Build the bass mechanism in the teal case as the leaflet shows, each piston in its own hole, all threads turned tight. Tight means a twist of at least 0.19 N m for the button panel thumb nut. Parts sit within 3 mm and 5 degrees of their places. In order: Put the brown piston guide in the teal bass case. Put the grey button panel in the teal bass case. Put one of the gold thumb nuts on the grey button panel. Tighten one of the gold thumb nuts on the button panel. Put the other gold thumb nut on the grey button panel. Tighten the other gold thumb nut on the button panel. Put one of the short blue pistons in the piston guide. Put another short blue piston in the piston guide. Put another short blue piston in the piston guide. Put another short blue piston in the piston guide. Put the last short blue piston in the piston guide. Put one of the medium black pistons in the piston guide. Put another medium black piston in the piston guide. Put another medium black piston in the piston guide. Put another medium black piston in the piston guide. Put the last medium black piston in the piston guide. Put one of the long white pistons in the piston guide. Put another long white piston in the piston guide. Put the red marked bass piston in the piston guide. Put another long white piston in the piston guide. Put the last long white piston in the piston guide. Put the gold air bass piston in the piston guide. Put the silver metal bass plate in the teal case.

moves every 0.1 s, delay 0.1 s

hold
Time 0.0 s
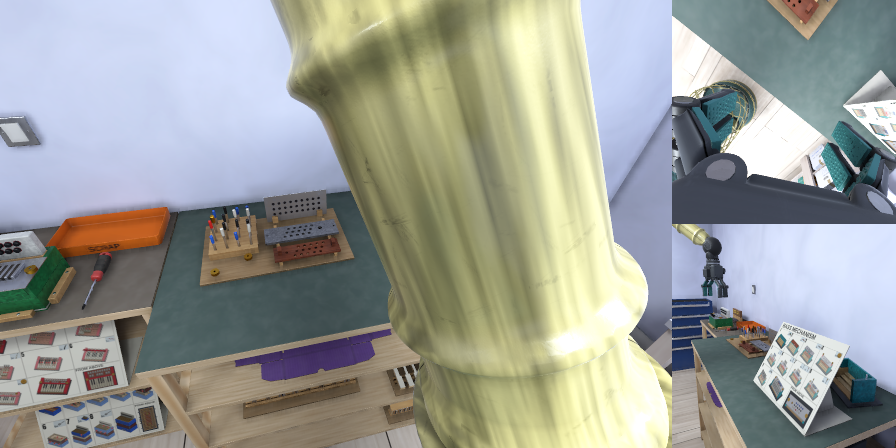C537 R535582391500600501580499559112e493463297 E464538

Re506497499
Re515493498
hold
Re506497499
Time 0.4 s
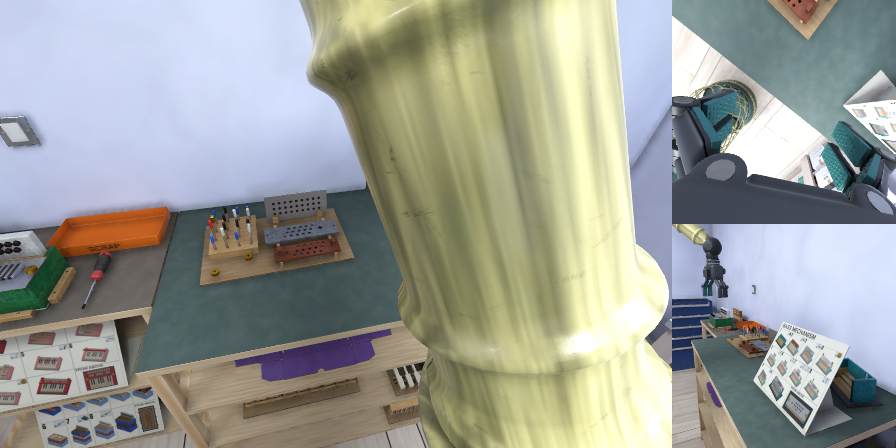C537 R535582391500600501580500559112e496461297 E464538

hold
hold
hold
hold
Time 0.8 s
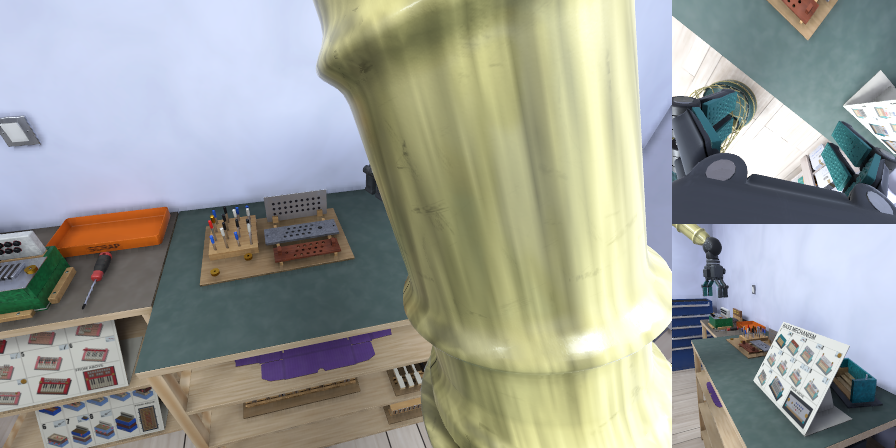C537 R535582391500600501580499559112e498461297 E464538

B500500497
B500500489
B500500480
R502499499 B500500471
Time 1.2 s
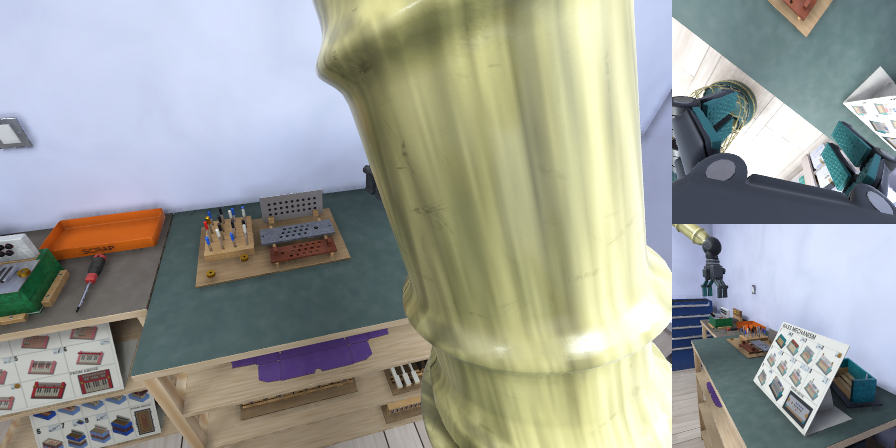C537 R535582391500600501580499559112e498461297 E464538

B500500463
R501500499 B500500455
B500500448
B500500441
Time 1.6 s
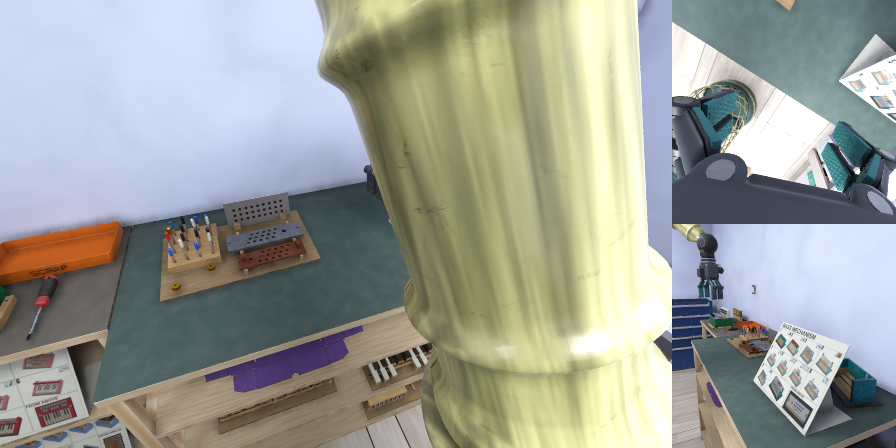C537 R535582391500600501580499559112e498460297 E464538

B500500435
R501499499 B500500430
B500500425
B500500423
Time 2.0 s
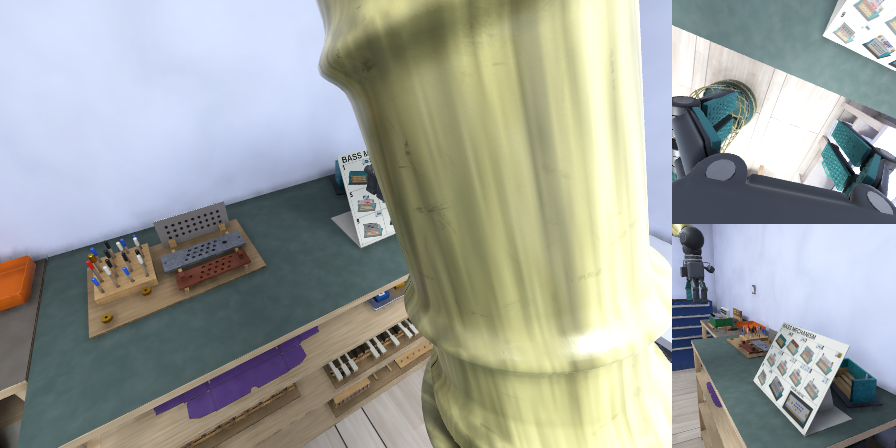C537 R535582391500600501580500559112e496460296 E464538

R500500500 B500500420
B500500419
B500500419
B500500420
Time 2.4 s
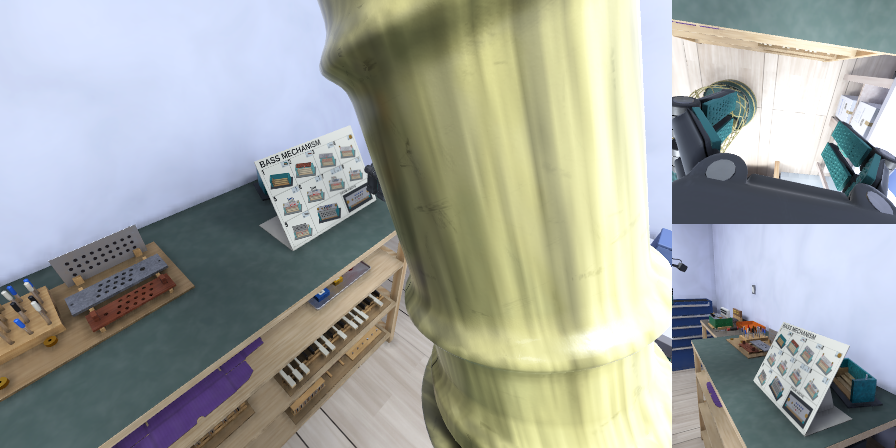C537 R535582391500600501580500559112e496460296 E464538

B500500422
B500500425
B500500429
B500500433
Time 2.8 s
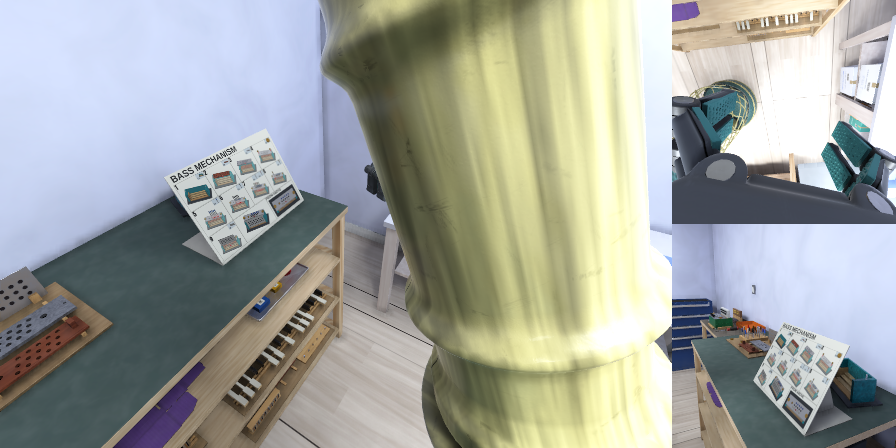C537 R535582391500600501580500559112e498460297 E464538

B500500439
B500500446
B500500453
B500500460
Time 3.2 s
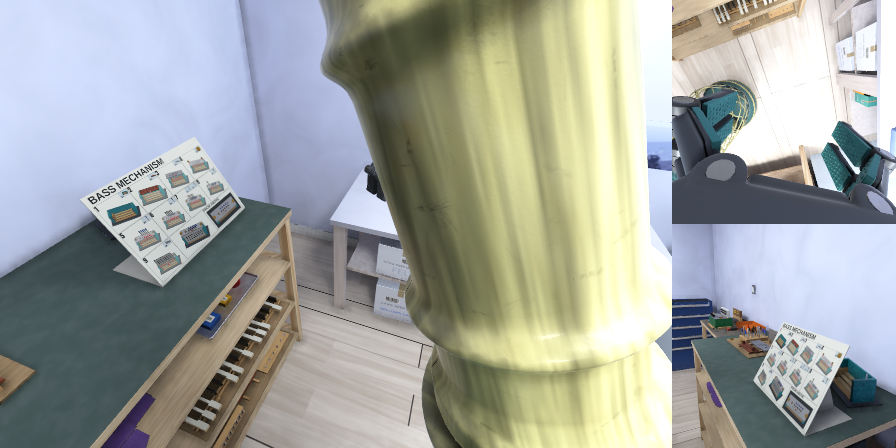C537 R535582391500600501580500559112e498460297 E464538

R498500500 B500500469
B500500477
B500500486
R498499499 B501500496
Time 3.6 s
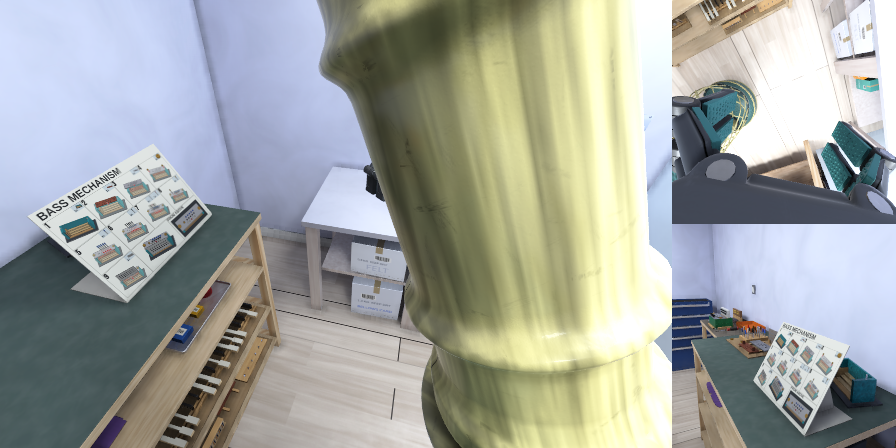C537 R535582391500600501580500559112e497460297 E464538

B506500508
B516500521
R497501502 B527501533
B537502546
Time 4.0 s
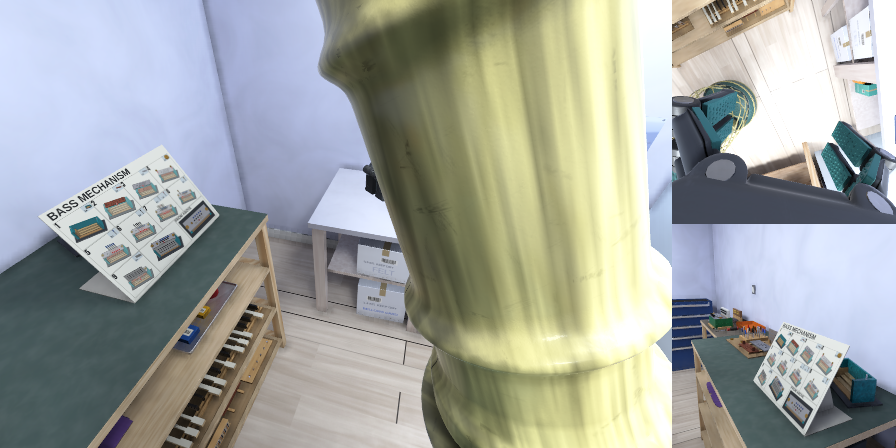C537 R534582391499600501580500559112e499460296 E464538

R496501502 B545502555
B551503562
B556504569
R497500500 B560504572
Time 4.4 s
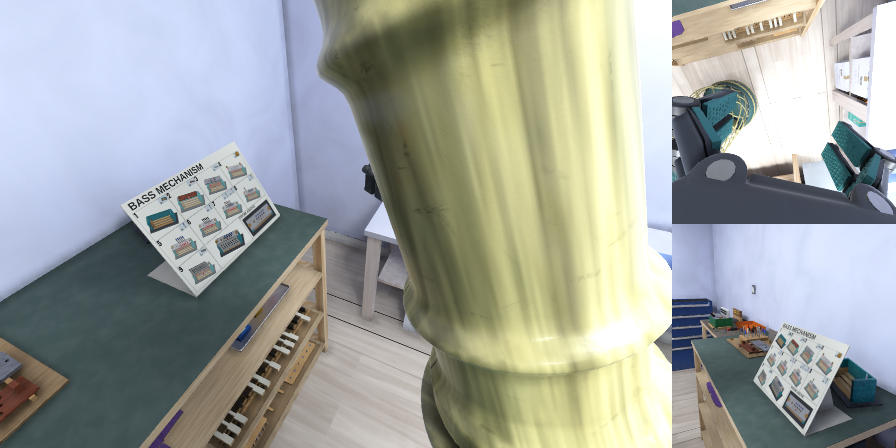C537 R534582391500600501580500559112e497460297 E464538

B561504572
B559504571
B556504567
B551503560
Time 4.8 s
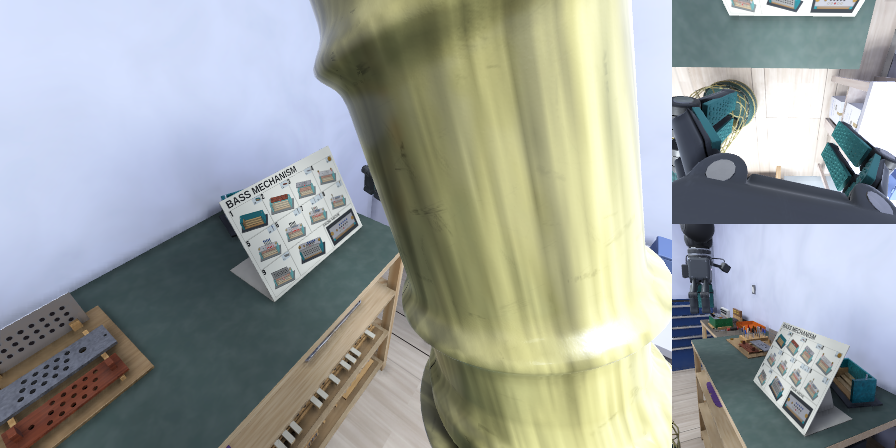C537 R534583391500600500580500559112e497461296 E464538

B544502552
R502499499 B535502542
B525501531
R503498497 B514501516
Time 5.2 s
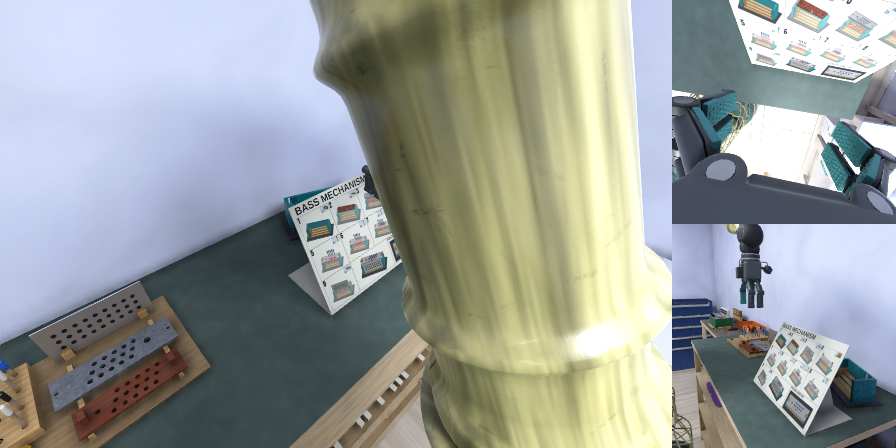C537 R534583391501600500580499559112e498461296 E464538

R504498497
hold
hold
hold
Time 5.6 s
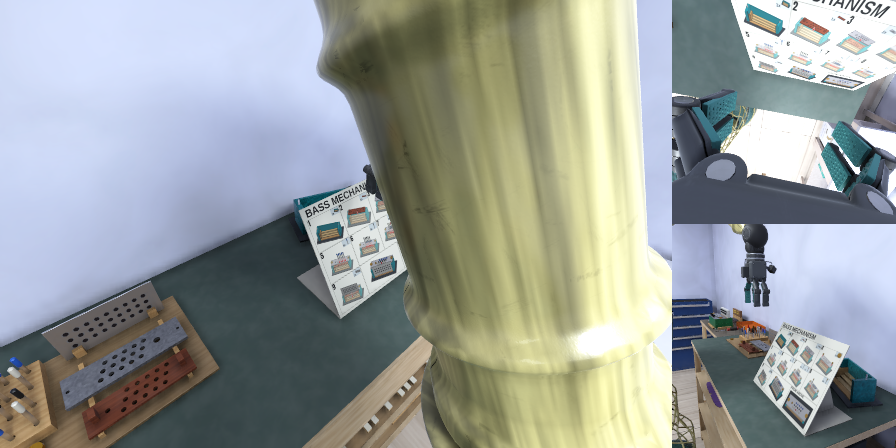C537 R535582391500600501580500559112e497460297 E464538

hold
R500500499
hold
hold
